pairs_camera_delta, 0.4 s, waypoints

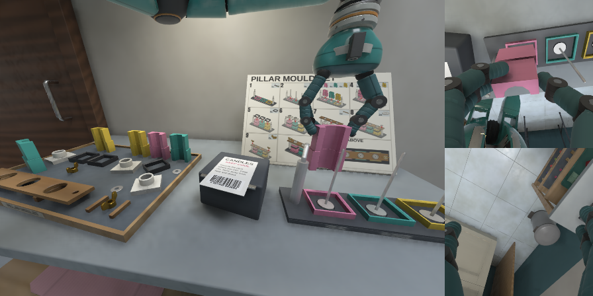R 400 -37 -164, 0 93 37, -42 -34 84, 126, tips 0 -75 146, 12 74 147, -12 74 147. L 200 -39 270, -3 98 22, 94 10 -34, 36, tips 0 28 145, 12 -19 144, -12 -33 147. Base. Head 40 22. Camera 222, 0 -93 -37

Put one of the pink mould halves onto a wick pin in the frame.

R: position x=-1 y=+0 z=+1 | L: position x=+4 y=+40 z=+4 rotation rx=+0.1 ry=+0.1 rz=-0.4 grip=-14 thumb thumb_x=+0 thumb_y=-10 thumb_z=-2 index index_x=+0 index_y=+0 index_z=+0 middle middle_x=+0 middle_y=+17 middle_z=-3 | base forward=+0 left=+0 turn_left=+0.0
